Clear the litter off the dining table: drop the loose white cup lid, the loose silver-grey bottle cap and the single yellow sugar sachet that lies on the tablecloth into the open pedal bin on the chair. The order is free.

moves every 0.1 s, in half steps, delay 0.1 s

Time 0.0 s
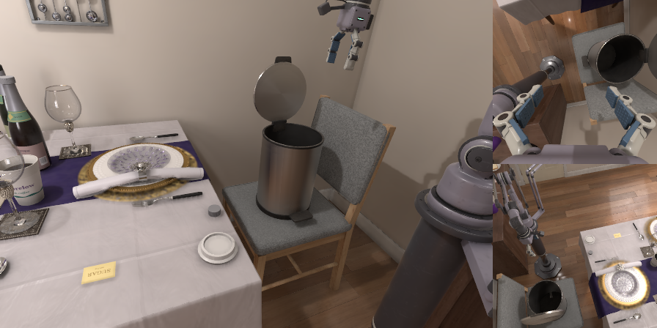C530 R564534450489599496486503599106

hold
R488512489501496502500
R470530469499490504500
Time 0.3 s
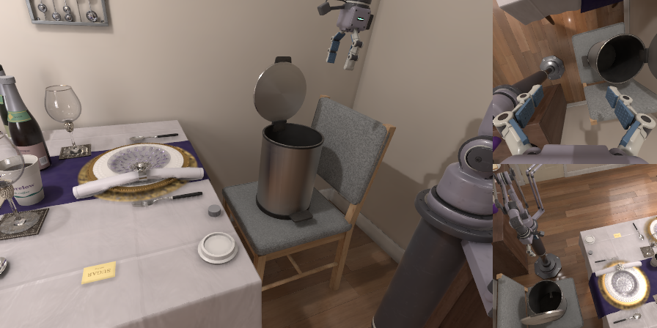C530 R563534450489599496486502599106

R454548451498486509500
R442556440497484511500
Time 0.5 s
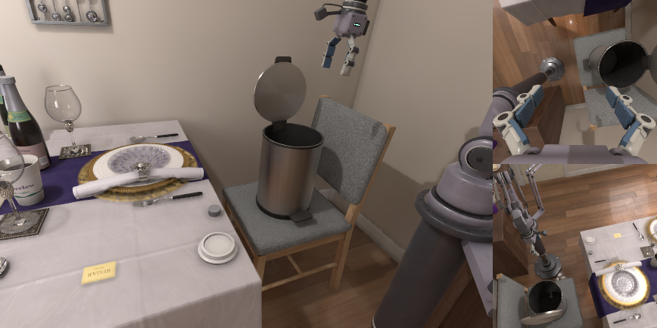C530 R559538446487599495482502598106

R438558433498482513500
R435558432496482516500
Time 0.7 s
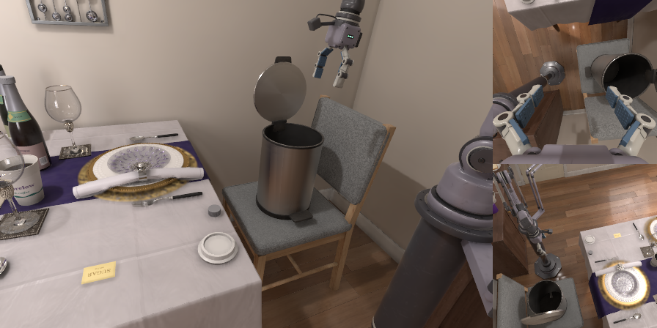C530 R553545439483598493475502597106

R436560434496482516500
R436558434495484516500
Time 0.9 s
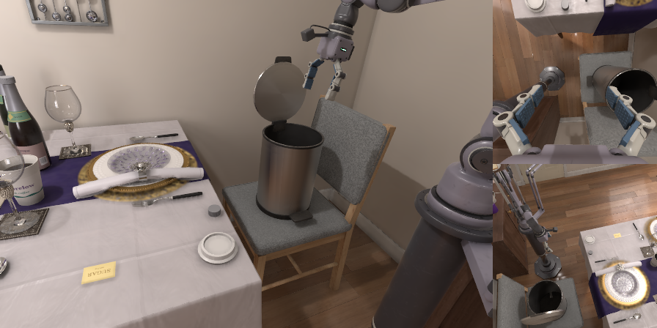C530 R546551431478597491468502595106

R435558432493484517500
R435558432493484517500
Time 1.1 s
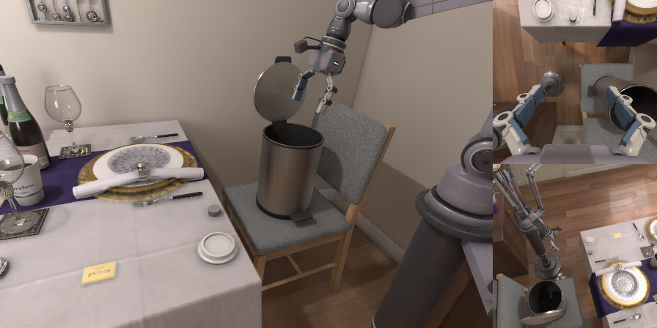C530 R539558424473595487463502593106

R435558432493486517500
R435558432493486517500
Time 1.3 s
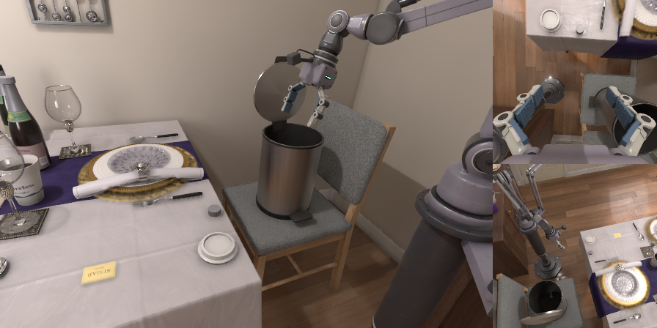C530 R532564416468593483457502590106

R436558434493486517500
R436558434493488517500
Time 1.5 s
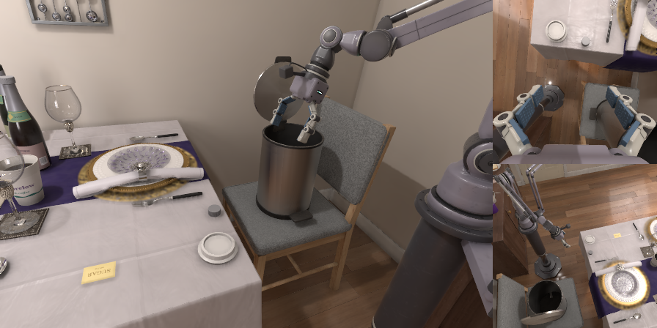C530 R525571409464591479452501588106

R436560434490490516500
R437562436490490516500
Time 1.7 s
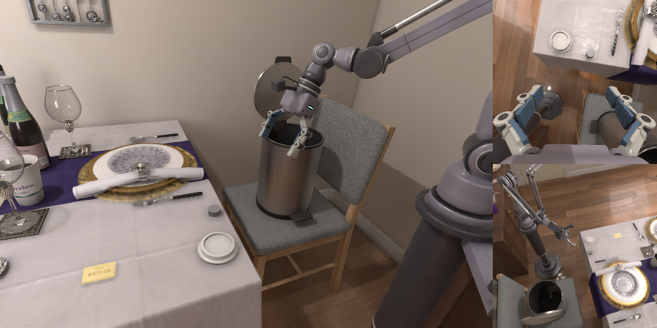C530 R519577401459588475448501586106

R437564438492490515500
R439566437493490512500
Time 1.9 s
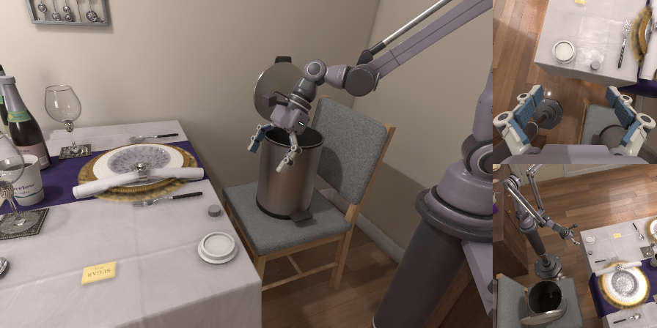C530 R512584394455584470445501584106

R440566439493490511500
R440570439493490511500
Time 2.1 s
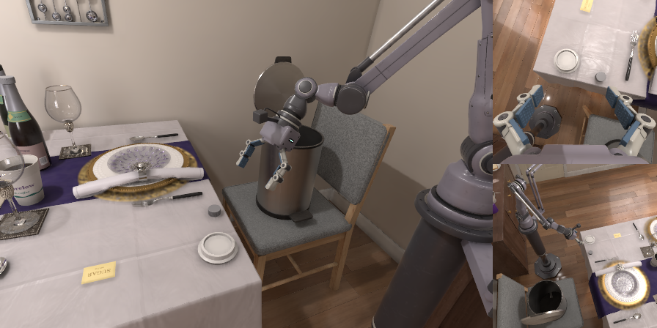C530 R505591387453582466442500581106

R445572442492492509500
R448574445494492506500
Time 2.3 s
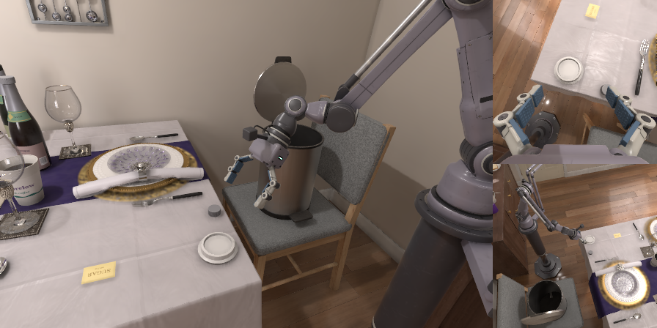C530 R499599380451579462439500579106

R458566456497492505500
R467554468501492502500
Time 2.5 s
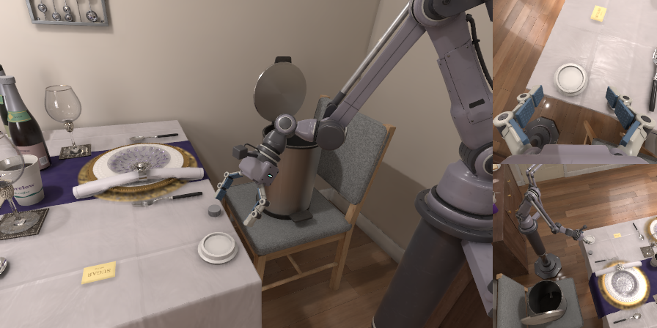C530 R493607374450577459437500577106

R482534481
R493514492
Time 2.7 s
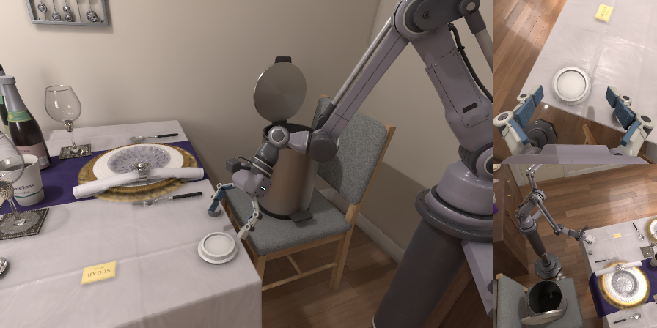C530 R491611372451576458435500576106

hold
hold
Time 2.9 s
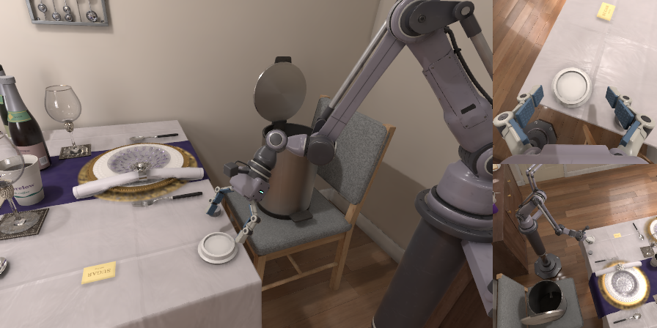C530 R490613371451577458435500576106

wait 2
R495522489
R489544478
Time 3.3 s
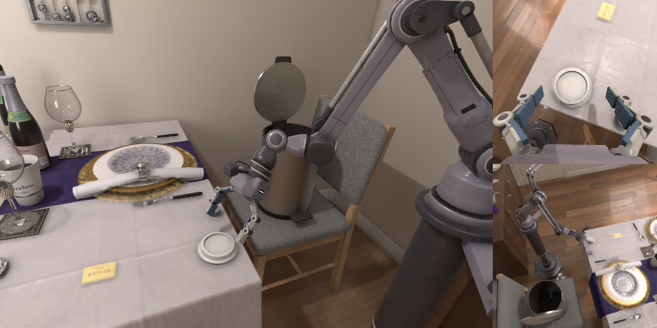C530 R490613371451577458435500576106

R489550478
R494542487
